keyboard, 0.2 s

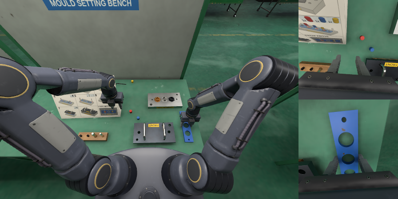R 252 716 295, 0 99 -15, 100 0 0, 54. L -199 579 356, 0 100 0, 100 0 0, 41. Base. Head 0 54. Camera 731, 0 81 58, 100 0 0

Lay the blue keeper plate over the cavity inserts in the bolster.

R> a2 r10 w2 e2 x10
